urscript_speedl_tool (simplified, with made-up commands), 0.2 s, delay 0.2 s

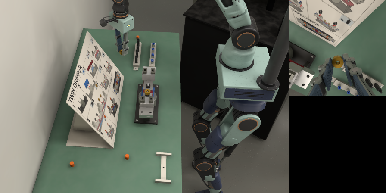R -89 976 1215, -1 100 0, -68 -1 73, 24. Base. Camera 1144, 1 73 69, 100 -1 0

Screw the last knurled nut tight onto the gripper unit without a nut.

speedl(in_tool([0.054, -0.209, -0.018, -0.01, -0.02, -0.69]), a=5)
rq_move(228)
set_base([0.000, 0.000, 0.00])
